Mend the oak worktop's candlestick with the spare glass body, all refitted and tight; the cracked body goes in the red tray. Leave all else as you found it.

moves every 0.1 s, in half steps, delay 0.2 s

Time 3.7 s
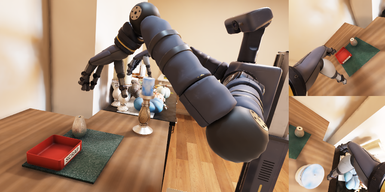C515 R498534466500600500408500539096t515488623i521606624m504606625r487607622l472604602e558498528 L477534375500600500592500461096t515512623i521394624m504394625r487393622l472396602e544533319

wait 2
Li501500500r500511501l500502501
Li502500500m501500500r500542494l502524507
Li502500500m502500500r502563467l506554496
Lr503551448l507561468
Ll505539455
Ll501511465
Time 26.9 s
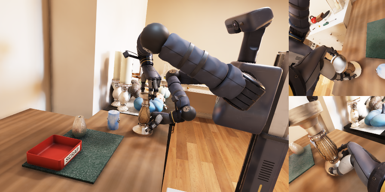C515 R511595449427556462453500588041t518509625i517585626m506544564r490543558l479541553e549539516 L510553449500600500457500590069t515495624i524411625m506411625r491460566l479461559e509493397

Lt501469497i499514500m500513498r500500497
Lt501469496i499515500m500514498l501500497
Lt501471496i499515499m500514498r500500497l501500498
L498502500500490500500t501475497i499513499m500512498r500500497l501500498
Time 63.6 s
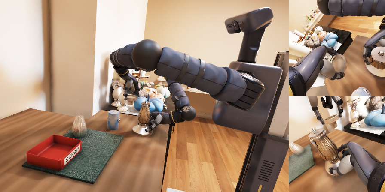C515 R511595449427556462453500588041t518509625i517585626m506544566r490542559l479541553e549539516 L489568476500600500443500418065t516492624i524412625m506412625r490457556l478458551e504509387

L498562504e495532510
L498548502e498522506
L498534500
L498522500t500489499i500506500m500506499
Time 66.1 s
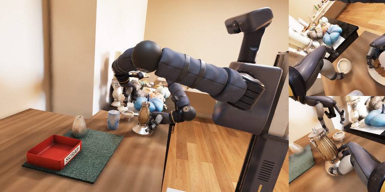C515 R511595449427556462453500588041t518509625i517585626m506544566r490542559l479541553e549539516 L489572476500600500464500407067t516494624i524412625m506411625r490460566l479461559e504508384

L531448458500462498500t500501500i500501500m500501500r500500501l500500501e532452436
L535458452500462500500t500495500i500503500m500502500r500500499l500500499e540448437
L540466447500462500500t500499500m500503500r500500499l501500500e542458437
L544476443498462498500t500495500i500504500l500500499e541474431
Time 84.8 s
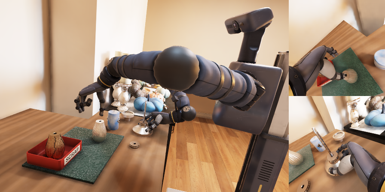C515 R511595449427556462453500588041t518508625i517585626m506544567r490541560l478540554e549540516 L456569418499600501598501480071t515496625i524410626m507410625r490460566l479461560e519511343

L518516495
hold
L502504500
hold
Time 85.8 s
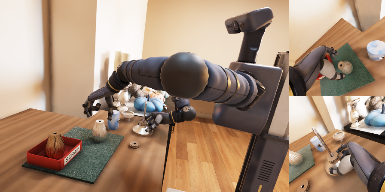C515 R511595449427556462453500588041t518508625i517585626m506544567r490541560l478540554e549540516 L463573416500600500598500479071t515496625i524410626m507410625r490460566l479461560e522514338

L500548500t500502500i500501500m499500500r500500501l500500501
L498538500t500499500i500504500m500503500
L498528500t500497500r500500501
L498518500t500499500
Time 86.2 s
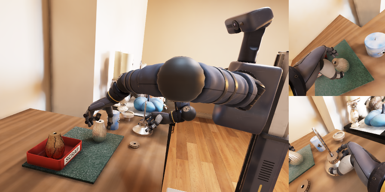C515 R511595449427556462453500588041t518508625i517585626m506544567r490541560l478540554e549539516 L464584416500600500598500479063t515491625i523413625m506413625r490460565l479461559e521517339

L500510500t500495500i500503500m500503500
Lt500502500i501500500m499500500
Li500499500m500499500
Lt500497500i500504500m500504500
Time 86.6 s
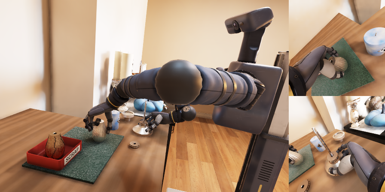C515 R511595449427556462453500588041t518508625i517585626m506544567r490541560l478540554e549539516 L464587416500600500598500479059t515489625i523416625m507415625r490460566l479461560e521517339

Li500505500
Li500505500m500505500
Lt500496500i500505500m500505500
Lt500501500i500505500m500505500
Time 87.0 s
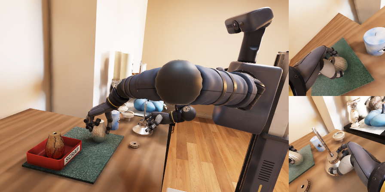C515 R511595449427556462453500588041t518508625i517585626m506544567r490541560l478540554e549539516 L464587416500600500598500479052t515487625i524420625m506419625r490460566l479461560e521517339

Lt500495499i500502500m500503499
Lt501486498i499504499m500504498r500500497l500500497
Lt501479496i499506499m500506498l501500497
Lt501481497i499508499m500507498r500500497
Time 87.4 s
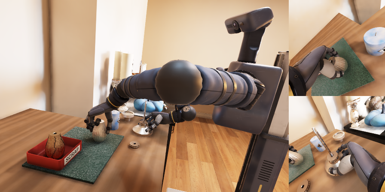C515 R511595449427556462453500588041t518508625i517585626m506544567r490541560l478540554e549539516 L464587416500600500598500479049t515487625i524423625m506422625r490460566l479461559e521517339

Lt501481497i499511499m500510498r500500497l501499498
Lm500511498r500500497l500500498
Lr500500497l500500498
Lm500510498r500500497l500500498
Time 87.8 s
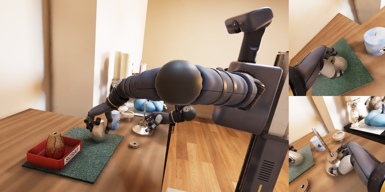C515 R511595449427556462453500588041t518508625i517585626m506544567r490541560l478540554e549539516 L464587416500600500598500479047t515484624i524422625m506422625r490460562l479460556e521517339

L498498500
L498480500498502500500m500509498r500499497l500499498
L502458502500506500500
L511436511500518500500
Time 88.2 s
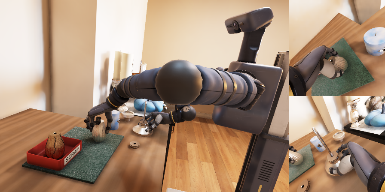C515 R511595449427556462453500588041t518508625i517585626m506544567r490541560l478540554e549539516 L464586416500600500598500479047t515485624i524423625m506423625r491460558l479460553e521517339

L521420517500530500500r499499499l500499499
L532418526500536498500e517476487
L542422531500536498500e515474491
L548428537500536500500r500498499l500500499
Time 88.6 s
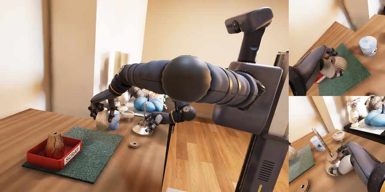C515 R511595449427556462453500588041t518508625i517585626m506544567r490541560l478540554e549539516 L467572418500600500593500464047t515485624i524423625m506423625r490459557l478459552e523515337

L552434539500536500500
L555438542500536500500
L559442544500536498500
L563448546500536498500
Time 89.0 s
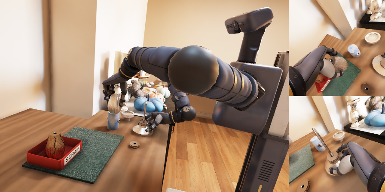C515 R511595449427556462453500588041t518508625i517585626m506544567r490541560l478540554e549540516 L478557426500600500580500440047t515485624i524423625m506423625r490457556l478458551e526510336

L565456548500536498500e495472516
L567466551500538500500
L571476553500536500500
L565492550500532498500
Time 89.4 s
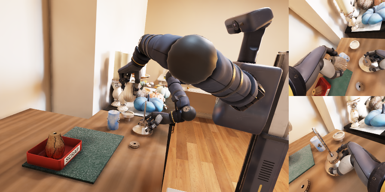C515 R511595449427556462453500588041t518508625i517585626m506544567r490541560l478540554e549540516 L494546438500600500558500418047t515485624i524423625m506423625r490457556l478458551e524504339

L555504542500528498500
L540512531500522498500
L527514520502514500500
L515514513502508500500
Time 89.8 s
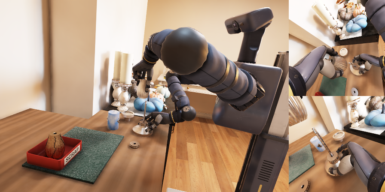C515 R511595449427556462453500588041t518508625i517585626m506544567r490541560l478540554e549540516 L506545446500600499541499409047t515485624i524423625m506423625r490457556l478458551e522502344

L509510509500506498500
L504506504500504498500
hold
hold
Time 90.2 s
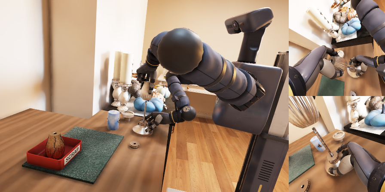C515 R511595449427556462453500588041t518508625i517585626m506544567r490541560l478540554e549540516 L510548449500600500535500406047t515485624i524423625m506423625r490457556l478458551e520502346

hold
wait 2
L500504500
L500506500
L498508500e502496498
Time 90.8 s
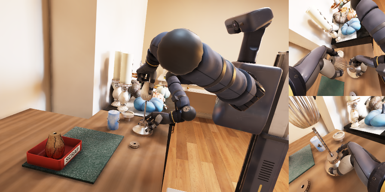C515 R511595449427556462453500588041t518508625i517585626m506544567r490541560l478540554e549540516 L510548449500600500535500406047t515485624i524423625m506423625r490457556l478458551e520502346

L498508500
L500508500
L500508500
L498508500
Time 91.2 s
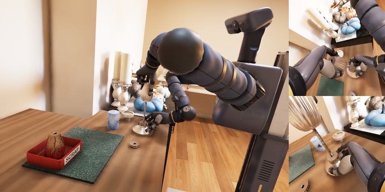C515 R511595449427556462453500588041t518508625i517585626m506544567r490541560l478540554e549540516 L510549449500600500535500406047t515485624i524423625m506423625r490457556l478458551e520502345

L498508500
L498504500
hold
hold
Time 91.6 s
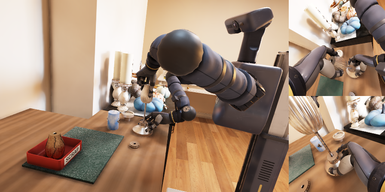C515 R511595449427556462453500588041t518508625i517585626m506544567r490541560l478540554e549540516 L510551449500600500535500406047t515485624i524423625m506423625r490457556l478458551e520503345

L498520502
L498542502
L498558500
L500562500
L500564500e492520501
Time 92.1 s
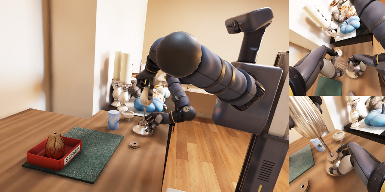C515 R511595449427556462453500588041t518508625i517585626m506544567r490541560l478540554e549540516 L510555449500600500535500406047t515485624i524423625m506423625r490457556l478458551e519504346

L498562500e492518503
L498554500e492520503
L500544500e494516504
L500530500
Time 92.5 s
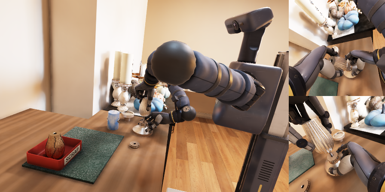C515 R511595449427556462453500588041t518508625i517585626m506544567r490541560l478540554e549539516 L510569449501600500535500406047t515485624i524423625m506423625r490457556l478458551e517509346

L500520500t500485498i500507499m500507499
L498510502t500495500i500502500m500502500
Lt500501500i500499500m500499500
Lt500502500i500498500m500498500
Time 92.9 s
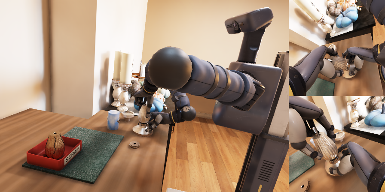C515 R511595449427556462453500588041t518508625i517585626m506544567r490541560l478540554e549540516 L510576449500600500535500406047t515485624i524423625m506423625r490457556l478458551e516512347

Lt500503500i500496500m500497500
Lt500504500i500496500m500496500
Lt500505500i500494500m500494500r500502504l500501504
Lr500501503l500501503
Lt500502500r500502507l501502506
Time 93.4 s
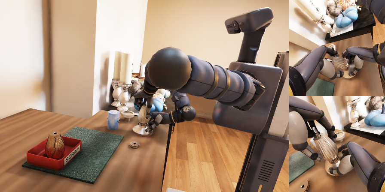C515 R511595449427556462453500588041t518508625i517585626m506544567r490541560l478540554e549540516 L510576449500600500535500406055t515489625i524419626m506419626r490457556l478458551e516512347

Lr500501504l501500503
Lr500500504l500500503
Lr500500502l500500502
Lr500500502
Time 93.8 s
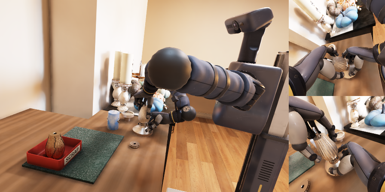C515 R511595449427556462453500588041t518508625i517585626m506544567r490541560l478540554e549540516 L510576449500600500535500406062t515492624i524415625m506415626r490459562l478460556e516512347

Lr500500502
Lr500500502l501500501
L500498500r500501501
L500480500r500501501
L498456500l500501501
L498428500
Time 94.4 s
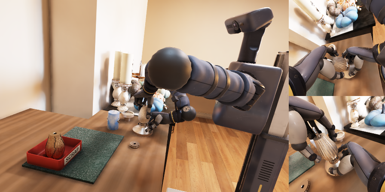C515 R511595449427556462453500588041t518508625i517585626m506544567r490541560l478540554e549540516 L510576449500600500535500406063t515492624i524415625m506415626r490460566l479460559e516512347

L498414500
L498428496500500500500e514470493
L495452488
L489470461t500495500i499502500m500503500r500500499l500500499
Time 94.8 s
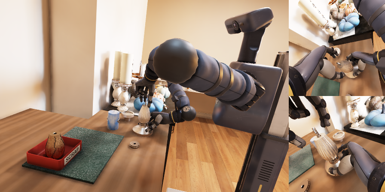C515 R511595449427556462453500588041t518508625i517585626m506544567r490541560l478540554e549540516 L510560449500600500535500406063t515492624i524415625m506415626r490460566l479461560e518507346

L482484433t500497500r500499500l500499500
L478506410t500495500i500503500r500500499
L476524404t500499500m500502500r500500501
L478548410t500495500i500502500m500503500r500500499l501500500
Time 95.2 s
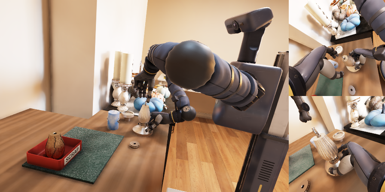C515 R511595449427556462453500588041t518508625i517585626m506544567r490541560l478540554e549540516 L507555438500600500535500406058t515489625i523416625m506417626r490460566l478461559e524508338

L481568423t500501500i500500499m500501500r500500501
L486586439t500501500i500501500
L489594455t500501500
L492594471
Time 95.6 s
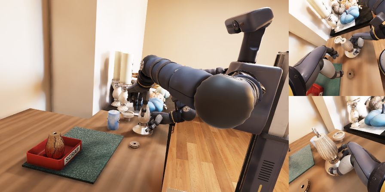C515 R511595449427556462453500588041t518508625i517585626m506544567r490541560l478540554e549540516 L503566420500600501535500406053t515487625i524418625m506419626r490460566l479461560e537520323

L495584484
L497562492
L498542496
L498528500
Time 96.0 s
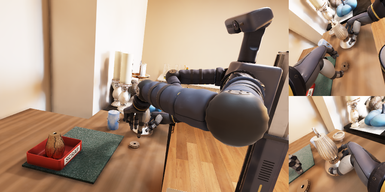C515 R511595449427556462453500588041t518508625i517585626m506544567r490541560l478540554e549539516 L502585414501600500535500406054t515488625i524419625m506419626r490460567l479461560e543526320

L498520500
L498516502
L498514500
L498510500
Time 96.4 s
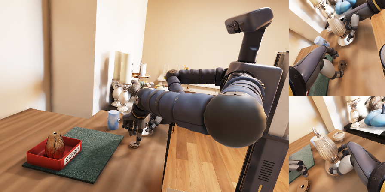C515 R511595449427556462453500588041t518508625i517585626m506544567r490541560l478540554e549540516 L502591414500600500535500406054t515487625i524419625m506419626r490460567l479461560e542527320

hold
hold
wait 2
L500512502t500497500i500502500m500502500r500500499
L502524504t500492499i500504500m500504499r500500498l500500498
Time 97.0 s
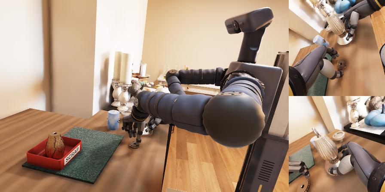C515 R511595449427556462453500588041t518508625i517585626m506544567r490541560l478540554e549540516 L502592413500600500535500406054t515487625i524419625m506419626r490460567l479461560e542527320

L502528502t500495500i500505500m500505500r500500499l500501500
L500522500t500496500i500502500m500503500
L498512500t501491499i500505499m500506499r500500498l500500499
Lt500498500i500502500m500501500r500500501l500499500
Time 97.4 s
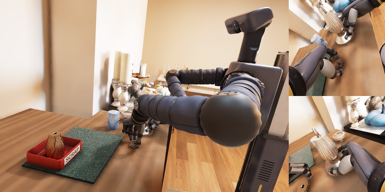C515 R511595449427556462453500588041t518508625i517585626m506544567r490541560l478540554e549540516 L502596414500600500535500406045t515482624i524422625m506422625r490460565l479461559e541527321

Lt500503500i500501500
Lt499503500i500503500l500500501
Li500505500
Lt500501500
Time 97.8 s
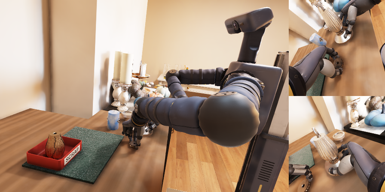C515 R511595449427556462453500588041t518508625i517585626m506544567r490541560l478540554e549540516 L502598414500600500535500406039t515479624i524425625m506425625r490460566l479461559e540527321

Li500504500
Lt500494500i500501500m500503500r500500499
Lt501487498i499504499m500506498r500500497l500500498
Lt501484497i499505498m500507498l501500497
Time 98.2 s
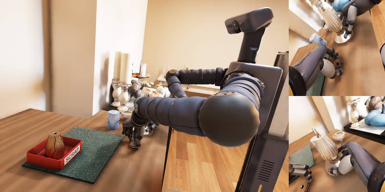C515 R511595449427556462453500588041t518508625i517585626m506544567r490541560l478540554e549540516 L502598414500600500535500406039t515481624i524430625m506424625r490460566l479461559e540527321

Lt501491499m500504499r500500497
Lt501490498i499508498m500505499r500500497l501499497
Li499508499r500500497
Lr500500497l500500498
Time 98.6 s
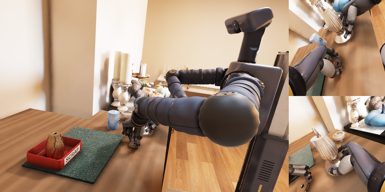C515 R511595449427556462453500588041t518508625i517585626m506544567r490541560l478540554e549540516 L502598414500600500535500406033t515477624i524430625m506428624r490460563l479461557e540527321

L498498500r500500497l500500498
L498480500
L500456502r500499498l500499498
L502430506
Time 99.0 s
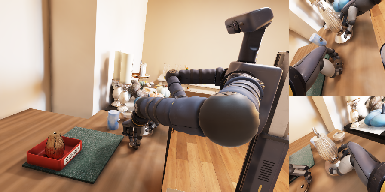C515 R511595449427556462453500588041t518508625i517585626m506544567r490541560l478540554e549540516 L502597414500600500535500406033t515477624i523430625m506428624r491460560l479460554e540527321

L501412512
L503404520r499499499l500499499
L504404530t501488498e481474513
L507408543500500500500r499499499l500499499e468460524
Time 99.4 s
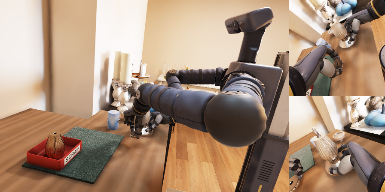C515 R511595449427556462453500588041t518508625i517585626m506544567r490541560l478540554e549540516 L502583415500600500535500406033t515477624i523430625m506429624r491459558l479459552e542526320

L511414553r500499499e458456535
L514426565t501489498
L515440577
L517460583
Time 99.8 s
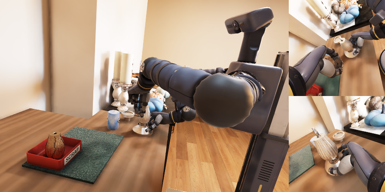C515 R511595449427556462453499588041t518508625i517585626m506544567r490541560l478540554e549540516 L504563424499600500535500406033t515477624i523430625m506428625r490458557l478458551e536519325

L519478583
L514496567e460464557
L509508547e473478542
L504510528e484488525
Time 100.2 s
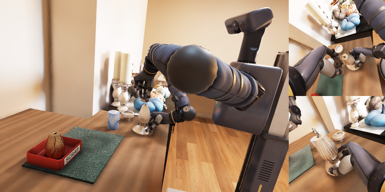C515 R511595449427556462453500588041t518508625i517585626m506544567r490541560l478540554e549540516 L509554443500600500535500406033t515477624i523430625m506428625r490458556l478458551e522507341

L503510518
hold
hold
hold
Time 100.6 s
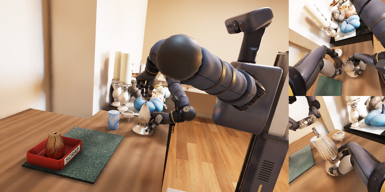C515 R511595449427556462453500588041t518508625i517585626m506544567r490541560l478540554e549540516 L510555448500600500535500406033t515477624i523430625m506428625r490458556l478458551e519505345

hold
hold
L500502500
L500504502
L500506502
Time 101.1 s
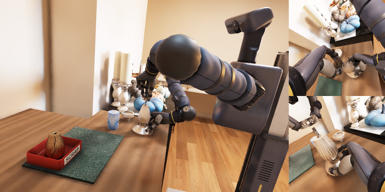C515 R511595449427556462453500588041t518508625i517585626m506544567r490541560l478540554e549540516 L510555448500600500535500406033t515477624i523430625m506428625r490458556l478458551e519505345

L500508502
L500508500
L500508500
L498510500
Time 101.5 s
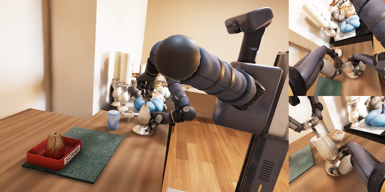C515 R511595449427556462453500588041t518508625i517585626m506544567r490541560l478540554e549540516 L510557449500600500535500406033t515477624i523430625m506428625r490458556l478458551e519506345

L498510500
L498508500
hold
hold
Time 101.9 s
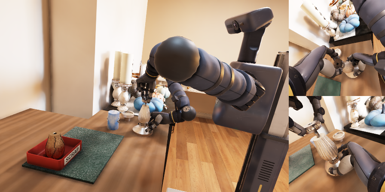C515 R511595449427556462453500588041t518508625i517585626m506544567r490541560l478540554e549540516 L510559449500600500535500406033t515477624i523430625m506428625r490458556l478458551e519506345

hold
L500512500
L500522500
L498524500
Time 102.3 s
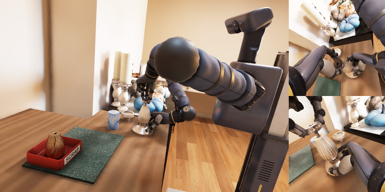C515 R511595449427556462453500588041t518508625i517585626m506544567r490541560l478540554e549540516 L510559449500600500535500406033t515477624i523430625m506428625r490458556l478458551e519506345

L498518502t502492499i500505499m500503500r500499500
L498510502t501497500i500502500m500501500
Lt500501500i500499500m500499500r500501500
Lt500502500i500498500m500498500r500501500
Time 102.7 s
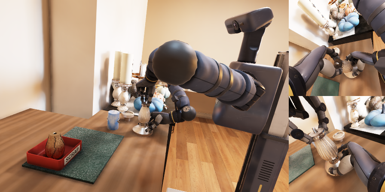C515 R511595449427556462453500588041t518508625i517585626m506544567r490541560l478540554e549540516 L510563449500600500535500406034t515478624i524430625m506428625r490457556l478458551e518508345

Lt500503500i500496500m500496500
Lt500503500m500496500
Lt500503500i500496500m500498500r500500502l500501501
Lr500500504l501502503
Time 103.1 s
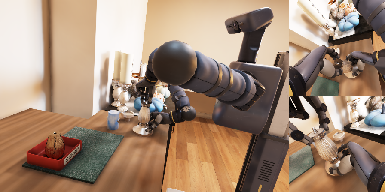C515 R511595449427556462453500588041t518508625i517585626m506544567r490541560l478540554e549540516 L510564449500600500535500406039t515480624i524427625m506425625r490458556l478458551e518508345

Lr500501503l501503504
Lr500501506l500501505
Ll500501504
Lr500500504
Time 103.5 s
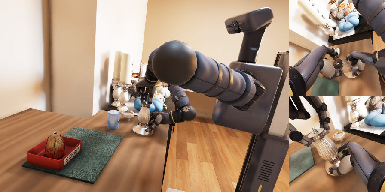C515 R511595449427556462453500588041t518508625i517585626m506544567r490541560l478540554e549540516 L510564449500600500535500406044t515483624i524424625m506424625r490459560l479461554e518508345

Ll500500502
L500498500t500504500i500496500m500496500r500500502
L500480500t500512500i500487500m500487500l500500502
L498462502t500519500i500480500m500480500l501500501
L491456507
